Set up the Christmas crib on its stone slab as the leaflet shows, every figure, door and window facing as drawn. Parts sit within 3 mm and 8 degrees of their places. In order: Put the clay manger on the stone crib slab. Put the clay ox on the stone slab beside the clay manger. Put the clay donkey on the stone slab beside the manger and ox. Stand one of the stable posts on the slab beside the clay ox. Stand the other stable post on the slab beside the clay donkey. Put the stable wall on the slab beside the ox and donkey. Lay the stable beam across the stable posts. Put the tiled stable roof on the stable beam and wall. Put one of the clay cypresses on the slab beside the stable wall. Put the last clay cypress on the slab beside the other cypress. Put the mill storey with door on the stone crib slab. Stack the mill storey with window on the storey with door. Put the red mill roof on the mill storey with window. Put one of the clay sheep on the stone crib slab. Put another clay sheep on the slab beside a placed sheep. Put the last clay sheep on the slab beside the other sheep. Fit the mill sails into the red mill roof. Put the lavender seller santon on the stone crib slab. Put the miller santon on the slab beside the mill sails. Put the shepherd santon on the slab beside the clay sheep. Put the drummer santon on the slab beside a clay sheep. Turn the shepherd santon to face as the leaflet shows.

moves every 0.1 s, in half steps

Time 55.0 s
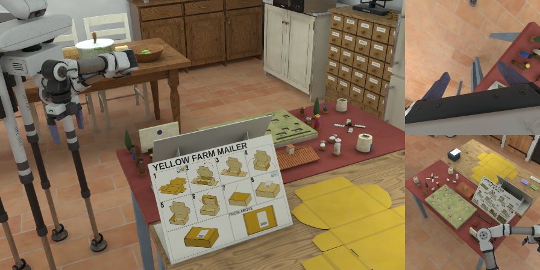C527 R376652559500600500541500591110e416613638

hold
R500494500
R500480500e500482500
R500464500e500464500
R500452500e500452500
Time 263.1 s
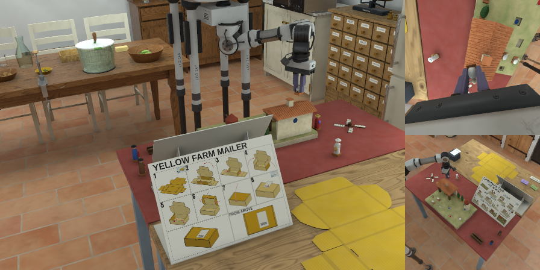C527 R587652639501600500429501570017e608611725

R423502580502532504500
R422502578502532504500e513488545
R422504578502530504500e508476544
R422506578501526502500e507480542
R422514578501524502500
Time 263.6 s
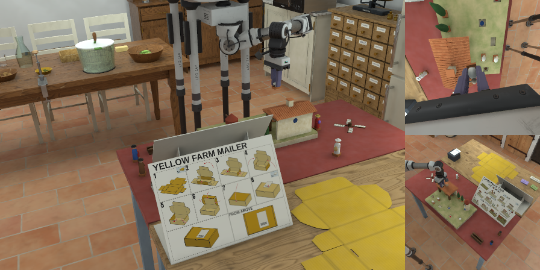C527 R567653660500600500450500587017e611608738

R424526575501522502500
R432546568502518504500
R443566558501512502500
R461588537501506502500
R478602519
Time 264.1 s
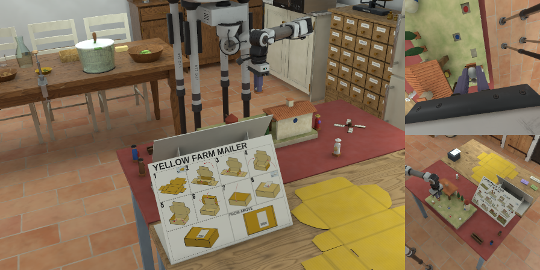C527 R551667676500600501462499593017e613613741

R491606505
R498602501
R498588501
R498572501
R500554500
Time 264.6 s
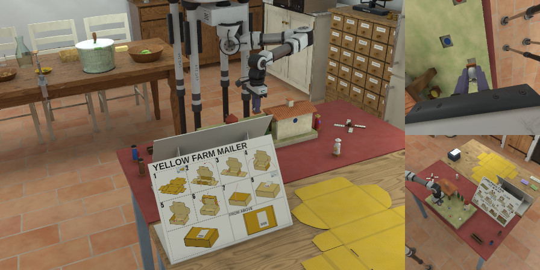C527 R550691677499600501462498593017e614624739

R500540500
R499520498
R500506500
R500500500
hold
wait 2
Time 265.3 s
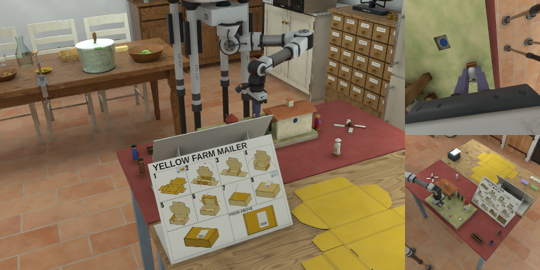C527 R550697676499600501462499593017e615627739

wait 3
R501504502500502500500
R501508502499502498500
R501510502
R500508500
R500508500
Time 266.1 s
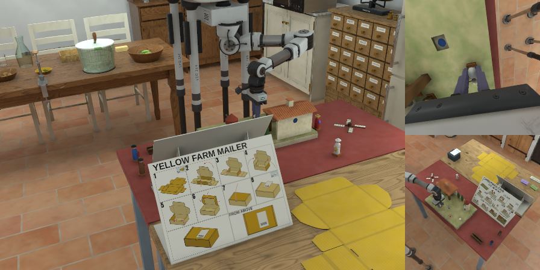C527 R550698677500600501463499593017e615627739

R500508500
R500510500
R500508500
R500504500
hold
hold
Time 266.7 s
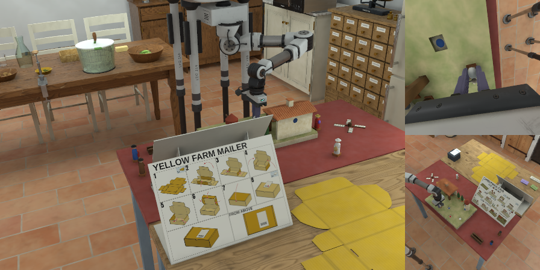C527 R550700677499600501463499593017e615628739

hold
hold
hold
hold
R500502500500500500512
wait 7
R500488500
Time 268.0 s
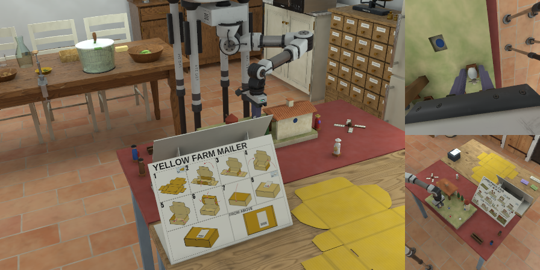C527 R550700677499600501463499593029e615628739

R500468500
R504444500498498501500e503482514
R510424501496494502500e506474528
R530420504493490504505
R559428512489486506500
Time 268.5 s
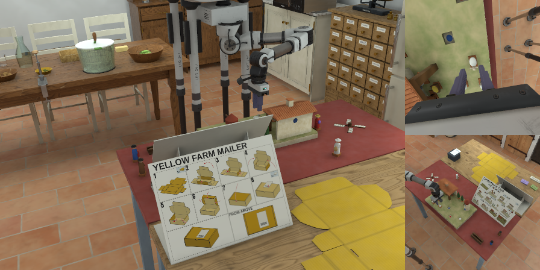C527 R553686677498600498460502591029e615623745

R584446516488482507500
R597470520486478508500
R604490521485478510500
R606500520483476511500
R606506516484476513500
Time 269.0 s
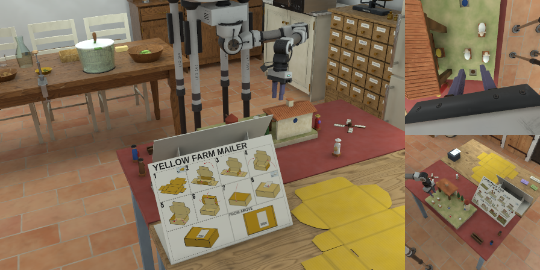C527 R578678682492598483443509581034e616626776

R606508511484474513500
R607510504484474513500
R606510500485474515500e483550545
R606510491485476515500
R606510482483476516500
